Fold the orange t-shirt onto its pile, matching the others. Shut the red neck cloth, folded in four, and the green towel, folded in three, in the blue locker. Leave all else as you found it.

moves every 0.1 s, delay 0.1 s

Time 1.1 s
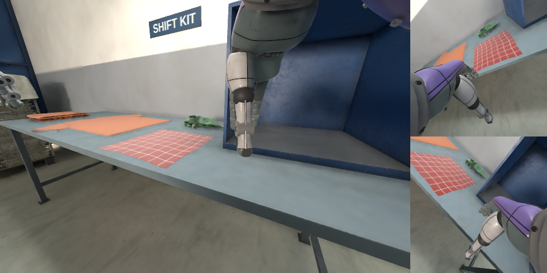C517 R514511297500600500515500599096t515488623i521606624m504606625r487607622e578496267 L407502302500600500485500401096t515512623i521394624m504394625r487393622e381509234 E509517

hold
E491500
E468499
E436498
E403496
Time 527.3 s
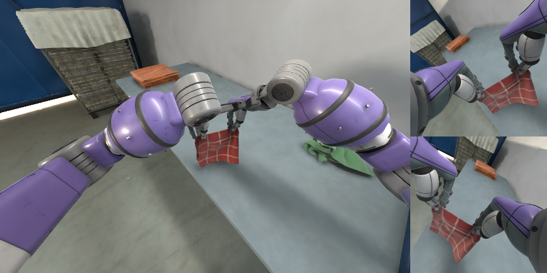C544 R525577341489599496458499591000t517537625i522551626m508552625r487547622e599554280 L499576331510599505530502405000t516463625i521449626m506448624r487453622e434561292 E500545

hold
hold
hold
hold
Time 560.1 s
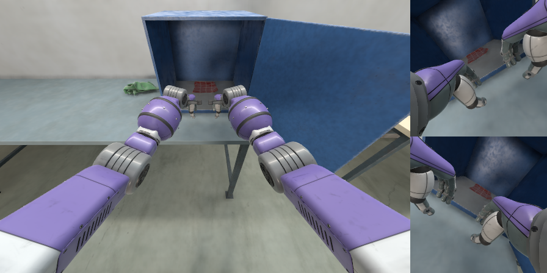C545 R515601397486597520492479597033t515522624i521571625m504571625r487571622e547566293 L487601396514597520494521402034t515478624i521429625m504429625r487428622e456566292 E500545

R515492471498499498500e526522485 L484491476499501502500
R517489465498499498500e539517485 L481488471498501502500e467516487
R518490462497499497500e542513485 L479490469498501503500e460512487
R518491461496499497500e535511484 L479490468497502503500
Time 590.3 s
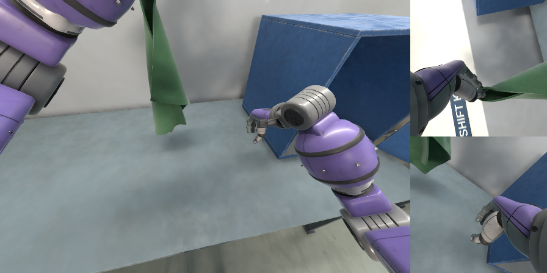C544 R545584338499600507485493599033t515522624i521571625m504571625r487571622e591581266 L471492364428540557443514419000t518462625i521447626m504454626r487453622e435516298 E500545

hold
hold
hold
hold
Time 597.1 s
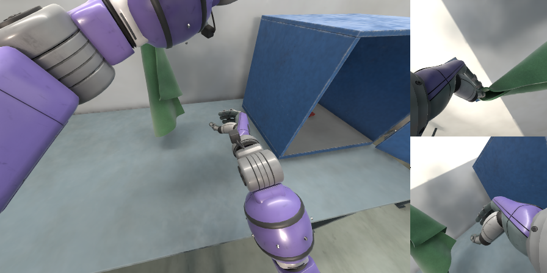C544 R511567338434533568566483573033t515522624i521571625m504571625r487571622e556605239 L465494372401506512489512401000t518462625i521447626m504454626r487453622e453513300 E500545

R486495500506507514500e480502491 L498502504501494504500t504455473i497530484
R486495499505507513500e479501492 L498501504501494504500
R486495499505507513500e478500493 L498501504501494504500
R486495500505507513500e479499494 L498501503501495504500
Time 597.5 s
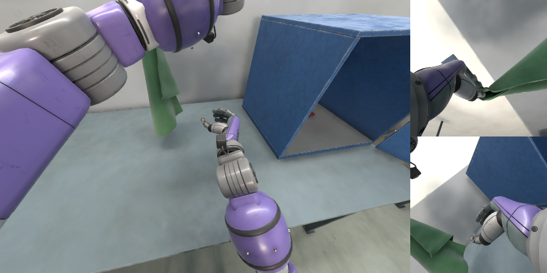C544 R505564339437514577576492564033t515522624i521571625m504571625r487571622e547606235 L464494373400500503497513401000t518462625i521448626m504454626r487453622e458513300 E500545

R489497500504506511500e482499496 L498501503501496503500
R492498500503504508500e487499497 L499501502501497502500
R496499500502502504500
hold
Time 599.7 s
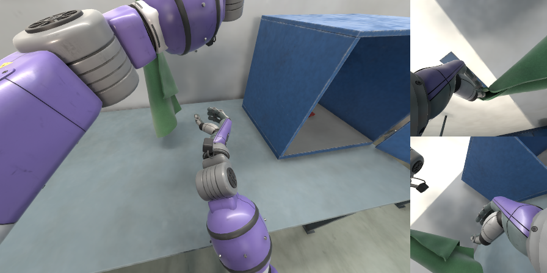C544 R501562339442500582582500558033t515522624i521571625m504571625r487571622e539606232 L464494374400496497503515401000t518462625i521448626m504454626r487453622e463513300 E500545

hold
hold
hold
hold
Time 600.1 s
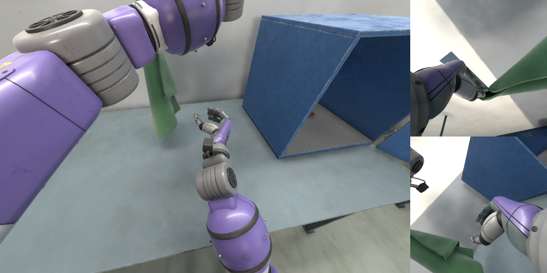C544 R501562339442500582582500558033t515522624i521571625m504571625r487571622e539606232 L464494374400496497503515401000t518462625i521448626m504454626r487453622e463513300 E500545

hold
hold
R497501503500501500500t500496500i500504500m500504500r500504500e499499504
R494503507500502500500t500491500i500509500m500509500r500510500e498499509
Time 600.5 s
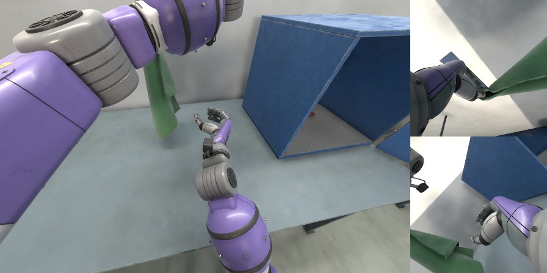C544 R501562339442500582582500558033t515522624i521571625m504571625r487571622e539606232 L464494374400496497503515401000t518462625i521448626m504454626r487453622e463513300 E500545

R491505511500504500500m500509500r500509500e496498514
R489506514500505500500e496496518
R488505516500506500500i500502500e496495521
R489505516500506500500e496494522
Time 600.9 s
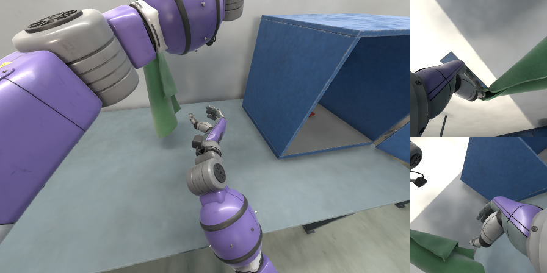C544 R498564343447500585585500553050t515514624i521579625m504580625r487580622e538605238 L464494374400496497503515401000t518462625i521448626m504454626r487453622e463513300 E500545

R488506516500506500500e496494523
R487505516499505500500e495492524
R487504516499505500500e495491524
R487503515500505500500e495490524
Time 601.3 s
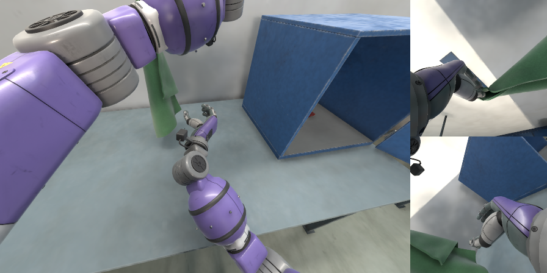C544 R493566350454500589589500546052t515514624i521580625m504581625r487581622e536602248 L464494374400496497503515401000t518462625i521448626m504454626r487453622e463513300 E500545

R488504515500506500500e494489524
R488503516500506500500e493487524
R487502516499505500500e492486524
R487502516499505500500e491484524
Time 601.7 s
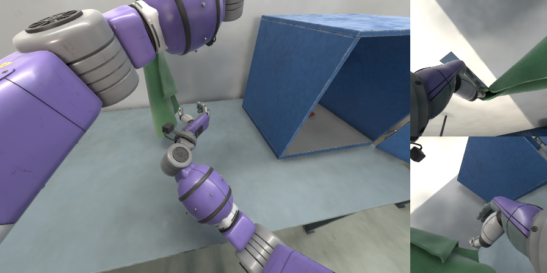C544 R488568357462500593593500538052t515514624i521580625m504581625r487581622e533597258 L464494374400496497503515401000t518462625i521448626m504454626r487453622e463513300 E500545

R486502516500505500500e490483523
R486501515500504500500e489481522
R486501513499503500500e490482520
R487500511499502500500e491483518 L500500500
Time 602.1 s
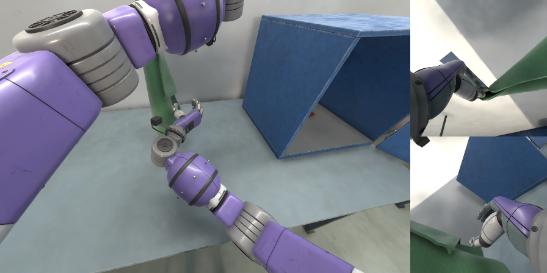C544 R482568364469500595595500531052t515514624i521580625m504581625r487581622e529590268 L464494374400496497503515401000t518462625i521448626m504454626r487453622e463513300 E500545

R485501507e491484514
R482500503500500500500e490484512
R479500499e488485510
R478500497e486486508
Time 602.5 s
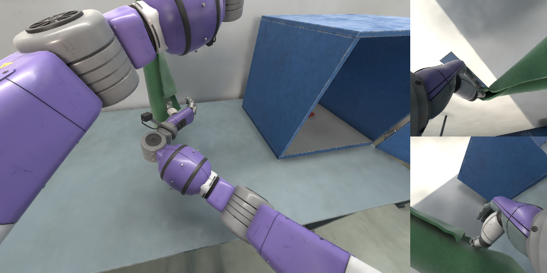C544 R475569368471500596596500529052t515514624i521580625m504581625r487581622e525582275 L464495374400496497503515401000t518462625i521448626m504454626r487453622e463513300 E500545

R482499496e488489505
R486499496e491492503
R493500497e495496502
hold
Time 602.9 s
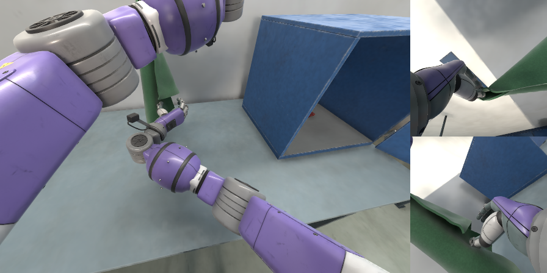C544 R467569366471500596596500529052t515514624i521580625m504581625r487581622e520577277 L464495374400496497503515401000t518462625i521448626m504454626r487453622e463513300 E500545

hold
hold
hold
hold
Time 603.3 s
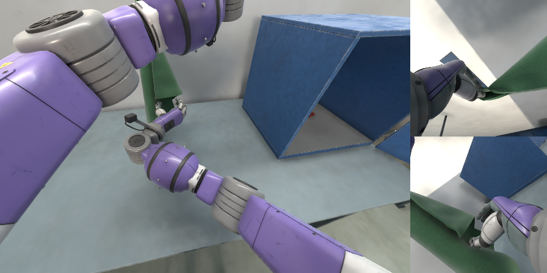C544 R467568366471500596596500529052t515514624i521580625m504581625r487581622e519577277 L464494374400496497503515401000t518462625i521448626m504454626r487453622e463513300 E500545

hold
hold
hold
hold
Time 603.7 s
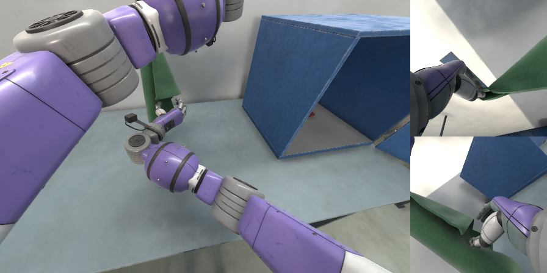C544 R467568366471500596596500529052t515514624i521580625m504581625r487581622e519577277 L464494374400496497503515401000t518462625i521448626m504454626r487453622e463513300 E500545

hold
hold
hold
hold
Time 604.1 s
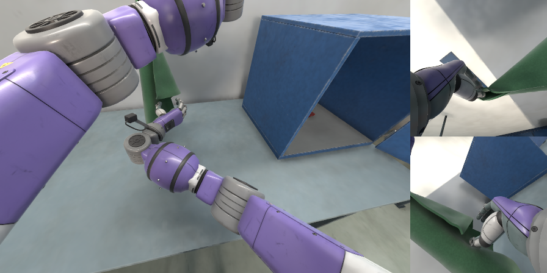C544 R467568366471500596596500529052t515514624i521580625m504581625r487581622e519577277 L464494374400496497503515401000t518462625i521448626m504454626r487453622e463513300 E500545

hold
hold
hold
hold
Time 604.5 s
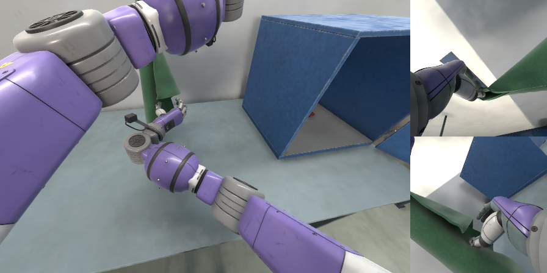C544 R467568366471500596596500529052t515514624i521580625m504581625r487581622e519577277 L464494374400496497503515401000t518462625i521448626m504454626r487453622e463513300 E500545

hold
hold
hold
hold
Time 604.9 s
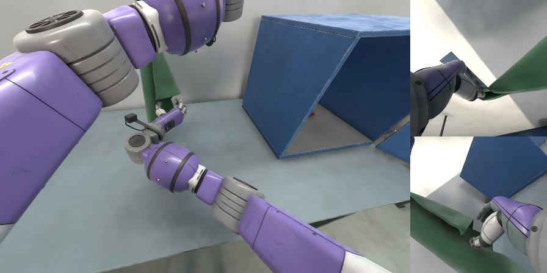C544 R467568366471500596596500529052t515514624i521580625m504581625r487581622e519577277 L464494374400496497503515401000t518462625i521448626m504454626r487453622e463513300 E500545

hold
hold
hold
hold
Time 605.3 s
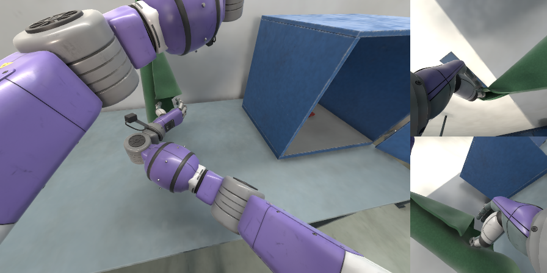C544 R467568366471500596596500529052t515514624i521580625m504581625r487581622e519577277 L464494374400496497503515401000t518462625i521448626m504454626r487453622e463513300 E500545

hold
hold
hold
hold
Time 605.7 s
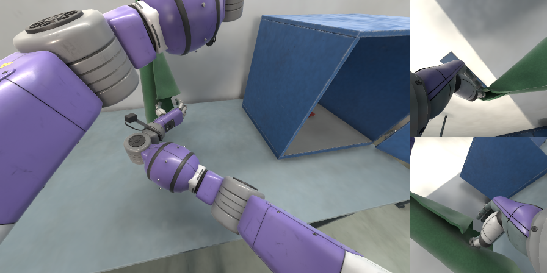C544 R467568366471500596596500529052t515514624i521580625m504581625r487581622e519577277 L464494374400496497503515401000t518462625i521448626m504454626r487453622e463513300 E500545

hold
hold
hold
hold
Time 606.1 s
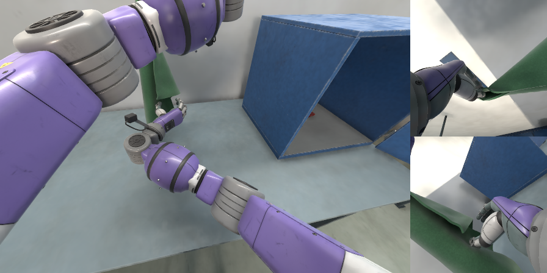C544 R467568366471500596596500529052t515514624i521580625m504581625r487581622e519577277 L464494374400496497503515401000t518462625i521448626m504454626r487453622e463513300 E500545

hold
hold
hold
hold
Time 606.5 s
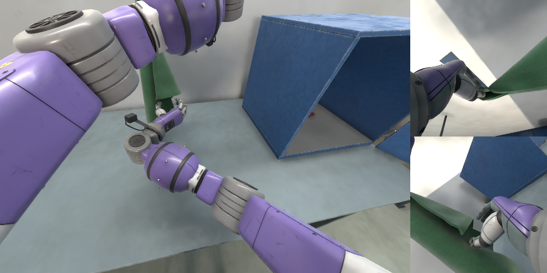C544 R467568366471500596596500529052t515514624i521580625m504581625r487581622e519577277 L464494374400496497503515401000t518462625i521448626m504454626r487453622e463513300 E500545

hold
hold
hold
R498500502
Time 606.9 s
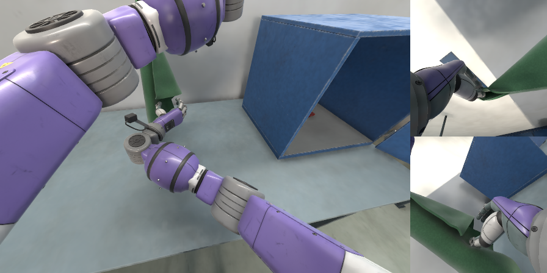C544 R467568366471500596596500529052t515514624i521580625m504581625r487581622e519577277 L464494374400496497503515401000t518462625i521448626m504454626r487453622e463513300 E500545

R495498505
R493495507500499500500
R493494507
R495491505
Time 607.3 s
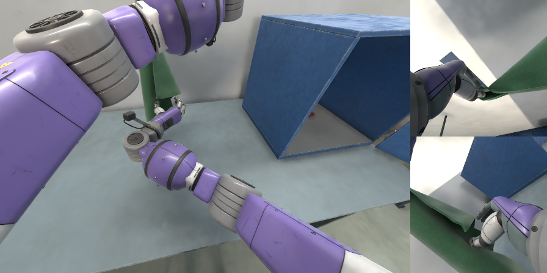C544 R465568368470500596596500530052t515514624i521580625m504581625r487581622e517575278 L464494374400496497503515401000t518462625i521448626m504454626r487453622e463513300 E500545

R497489504e500491508
R499487503e504489511
R501487503e505490510
R501486502e505491508
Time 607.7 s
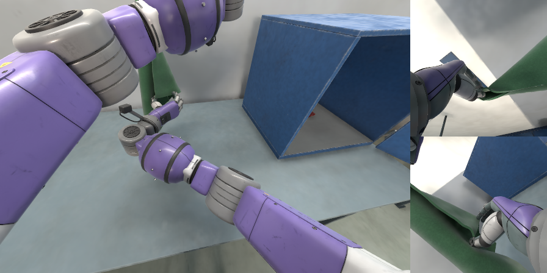C544 R463563369470500595595500530052t515514624i521580625m504581625r487581622e517571281 L464494374400496497503515401000t518462625i521448626m504454626r487453622e463513300 E500545

R501487500e505493507
R501489500e504494506
R501493500e504495505
R501497500
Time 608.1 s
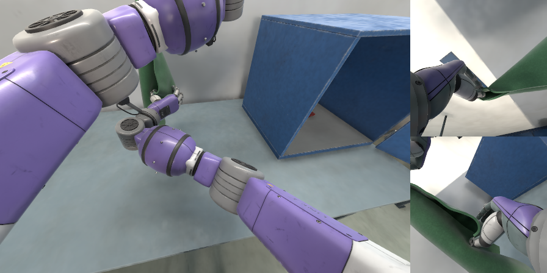C544 R464557370470500595595500530052t515514624i521580625m504581625r487581622e518567284 L464494374400496497503515401000t518462625i521448626m504454626r487453622e463513300 E500545

hold
hold
hold
hold
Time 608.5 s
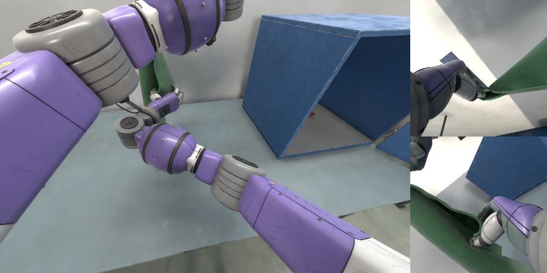C544 R464557370470500595595500530052t515514624i521580625m504581625r487581622e519567285 L464494374400496497503515401000t518462625i521448626m504454626r487453622e463513300 E500545

hold
hold
hold
hold
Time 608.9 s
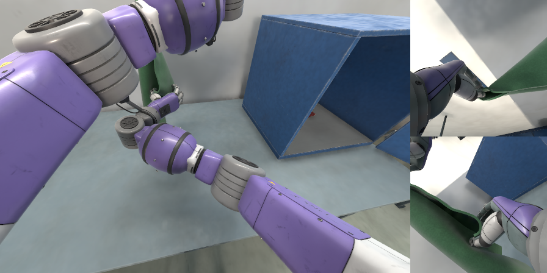C544 R464557370470500595595500530052t515514624i521580625m504581625r487581622e519567285 L464494374400496497503515401000t518462625i521448626m504454626r487453622e463513300 E500545

hold
hold
hold
hold
hold
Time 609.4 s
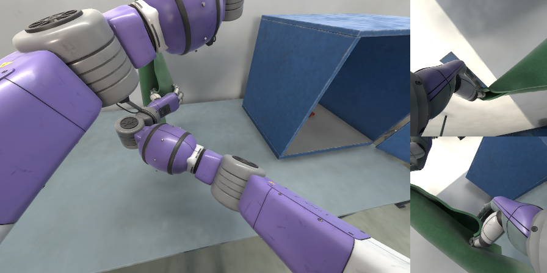C544 R464557370470500595595500530052t515514624i521580625m504581625r487581622e519567285 L464494374400496497503515401000t518462625i521448626m504454626r487453622e463513300 E500545

hold
hold
hold
hold
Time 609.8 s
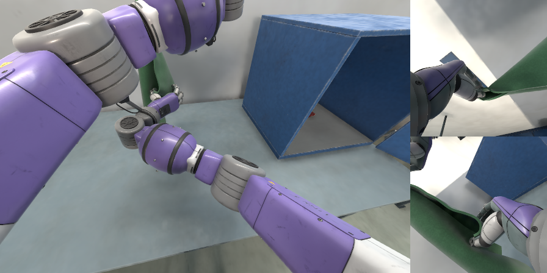C544 R464557370470500595595500530052t515514624i521580625m504581625r487581622e519567285 L464494374400496497503515401000t518462625i521448626m504454626r487453622e463513300 E500545

hold
hold
R498501499500499500500t500497500i500503500m500503500r500503500
R497502498t500491500i500509500m500508500r500509500e502498502
R496503497500499500500t500490500i500510500m500510500r500510500e502497502
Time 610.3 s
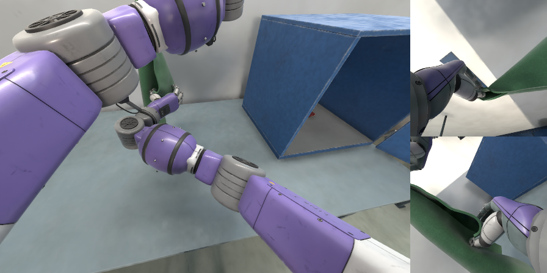C544 R463557370469500595595500531054t515512624i521581625m504582625r487582622e519567285 L464494374400496497503515401000t518462625i521448626m504454626r487453622e463513300 E500545

R496502496500498499500t500492500e502498502
R497500496e502498502
R498497496e502497503
R499495496e501496503
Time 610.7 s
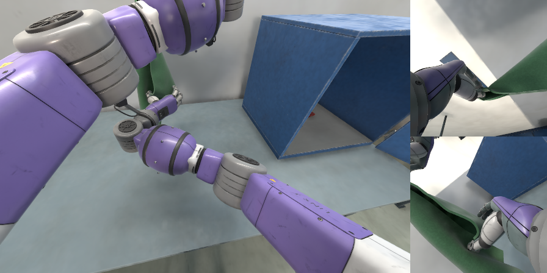C544 R462558368468500595595499532072t515503624i521590625m504591625r487591622e520566286 L464494374400496497503515401000t518462625i521448626m504454626r487453622e463513300 E500545

R499495497e501496503
hold
hold
hold
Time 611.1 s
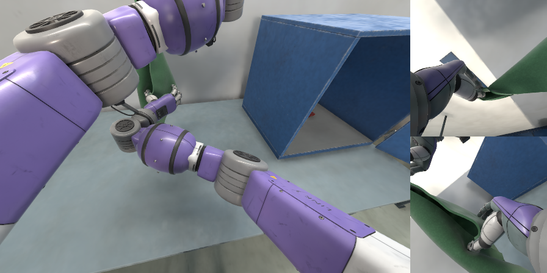C544 R462556367468500595595499532073t515503624i521590625m504591625r487591622e520565287 L464494374400496497503515401000t518462625i521448626m504454626r487453622e463513300 E500545

hold
hold
hold
hold
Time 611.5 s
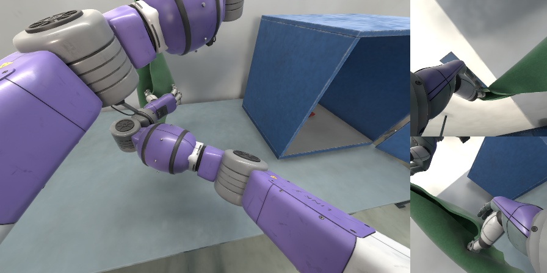C544 R462556367468500595595499532073t515503624i521590625m504591625r487591622e520565287 L464494374400496497503515401000t518462625i521448626m504454626r487453622e463513300 E500545

hold
hold
hold
hold
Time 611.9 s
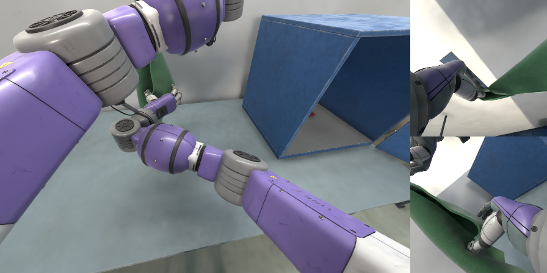C544 R462556367468500595595499532073t515503624i521590625m504591625r487591622e520565287 L464494374400496497503515401000t518462625i521448626m504454626r487453622e463513300 E500545

hold
hold
hold
hold
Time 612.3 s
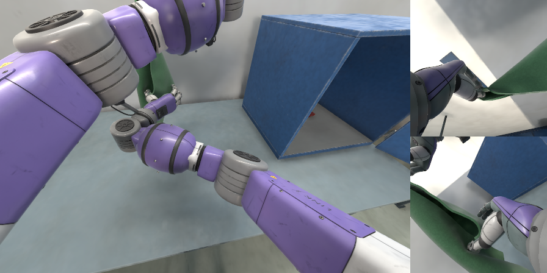C544 R462556367468500595595499532073t515503624i521590625m504591625r487591622e520565287 L464494374400496497503515401000t518462625i521448626m504454626r487453622e463513300 E500545

hold
hold
hold
hold
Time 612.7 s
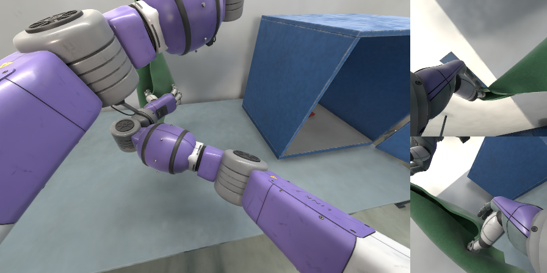C544 R462556367468500595595499532073t515503624i521590625m504591625r487591622e520565287 L464494374400496497503515401000t518462625i521448626m504454626r487453622e463513300 E500545

hold
hold
hold
hold
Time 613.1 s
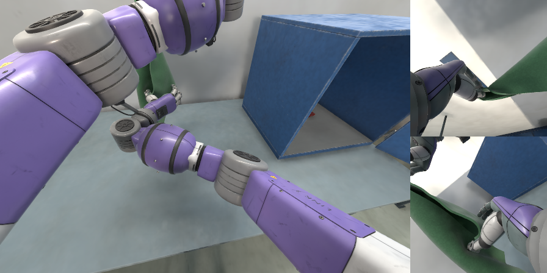C544 R462556367468500595595499532073t515503624i521590625m504591625r487591622e520565287 L464494374400496497503515401000t518462625i521448626m504454626r487453622e463513300 E500545

hold
hold
hold
hold
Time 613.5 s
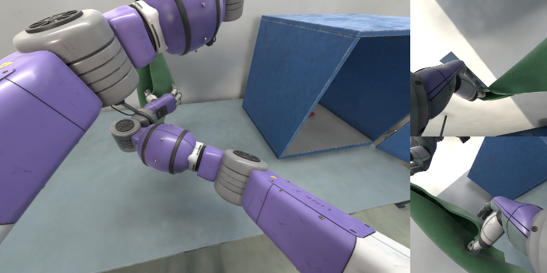C544 R462556367468500595595499532073t515503624i521590625m504591625r487591622e520565287 L464494374400496497503515401000t518462625i521448626m504454626r487453622e463513300 E500545

hold
hold
hold
hold
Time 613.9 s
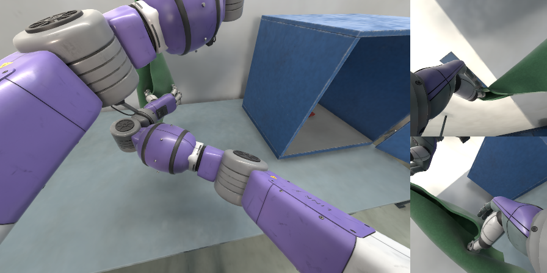C544 R462556367468500595595499532073t515503624i521590625m504591625r487591622e520565287 L464494374400496497503515401000t518462625i521448626m504454626r487453622e463513300 E500545

R500503500
R501507499
R501510498500499501500e500511493
R501512498e499513491
R500509497e500510494
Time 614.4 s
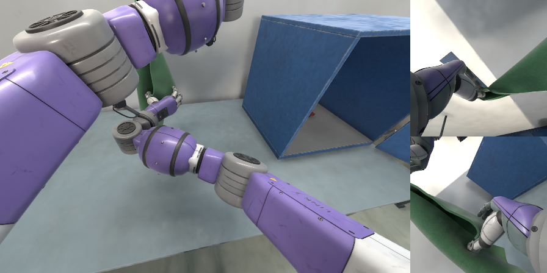C544 R462559367467500594594500533073t515503624i521590625m504591625r487591622e520567286 L464494374400496497503515401000t518462625i521448626m504454626r487453622e463513300 E500545

R500506495500499500500e503507498
R501504491e507506499
R502502488500499500500e509504501
R502500490e508501503
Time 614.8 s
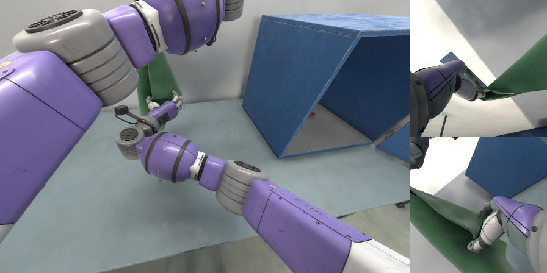C544 R462562364466500594594500534073t515503624i521590625m504591625r487591622e522570284 L464494374400496497503515401000t518462625i521448626m504454626r487453622e463513300 E500545

R501498493e506498504
R500493497e504495504
R500490498e503493505
R500489499e503492505
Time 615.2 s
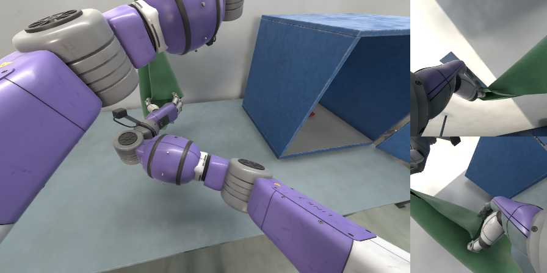C544 R463560361465500594594500535073t515503624i521590625m504591625r487591622e524570285 L464494374400496497503515401000t518462625i521448626m504454626r487453622e463513300 E500545

R500491500500500500500e503492505
R500495500
hold
hold
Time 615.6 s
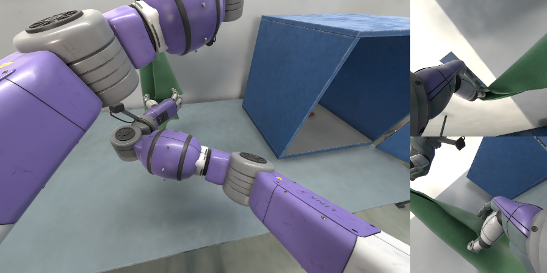C544 R463557361465500594594500535073t515503624i521590625m504591625r487591622e525567287 L464494374400496497503515401000t518462625i521448626m504454626r487453622e463513300 E500545

hold
hold
hold
hold
